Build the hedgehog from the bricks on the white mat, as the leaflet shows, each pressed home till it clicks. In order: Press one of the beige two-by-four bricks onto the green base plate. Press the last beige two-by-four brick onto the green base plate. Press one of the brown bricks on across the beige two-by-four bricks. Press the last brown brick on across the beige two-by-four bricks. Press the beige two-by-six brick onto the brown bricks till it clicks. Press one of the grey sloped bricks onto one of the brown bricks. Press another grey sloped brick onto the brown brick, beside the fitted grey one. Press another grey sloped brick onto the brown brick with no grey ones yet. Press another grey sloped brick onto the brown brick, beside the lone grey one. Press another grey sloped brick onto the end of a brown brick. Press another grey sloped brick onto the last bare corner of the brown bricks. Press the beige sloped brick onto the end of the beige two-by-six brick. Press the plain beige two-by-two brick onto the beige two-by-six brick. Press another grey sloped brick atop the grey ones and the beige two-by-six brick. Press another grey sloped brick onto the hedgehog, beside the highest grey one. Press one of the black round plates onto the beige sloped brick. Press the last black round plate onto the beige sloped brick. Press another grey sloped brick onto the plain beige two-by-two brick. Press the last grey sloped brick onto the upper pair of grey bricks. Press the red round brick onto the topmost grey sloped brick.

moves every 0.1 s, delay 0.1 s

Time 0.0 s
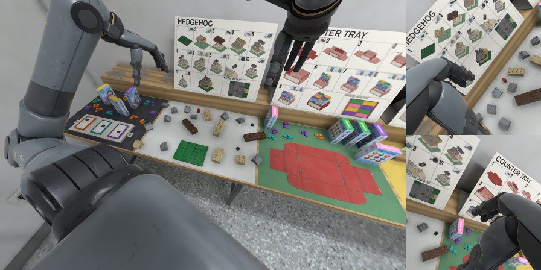C552 R548543336500600501560499580096t517487622i529606624m506607625r482607621e596512254 L457558360500600500440500420096t517513622i529394623m506393625r482393621e396572297 E537552

hold
B500500504
B500500513
B500500527
L498500500 B500500541
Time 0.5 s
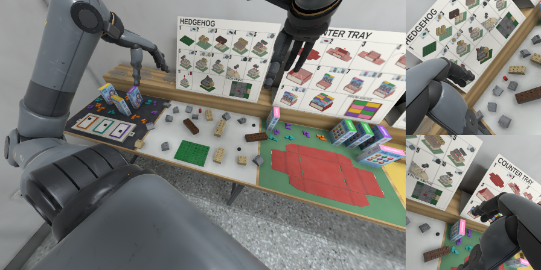C552 R548543336500600501560499580096t517487622i529606624m506607625r482607621e595512253 L457558360500600500440500420096t517513622i529394623m506393625r482393621e396572298 E537552

B500500553
R498500500 B500500561
R498500500 L499500499 B500500568
R499499500 B500500573
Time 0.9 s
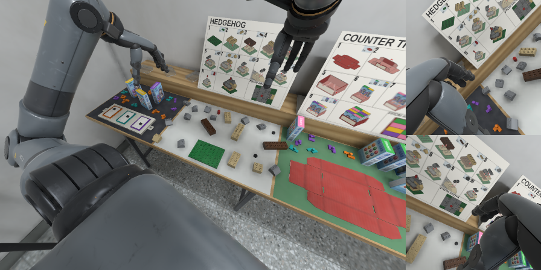C552 R548543336500600501560499580096t517487622i529606624m506607625r482607621e596512251 L457558360500600500440500420096t517513622i529394623m506393625r482393621e398572299 E537552

B500500576
B500500575
B500500573
B500500569
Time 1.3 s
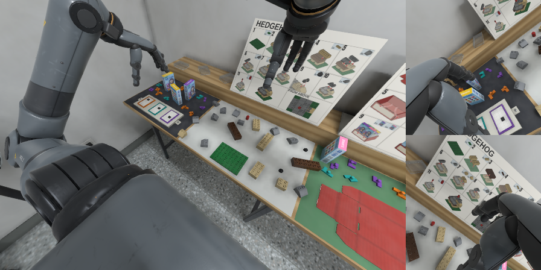C552 R548543336500600501560499580096t517487622i529606624m506607625r482607621e595512254 L457559360500600500440500420096t517513622i529394623m506393625r482393621e396572297 E537552

B500500562
B500500552
B500500541
B500500529
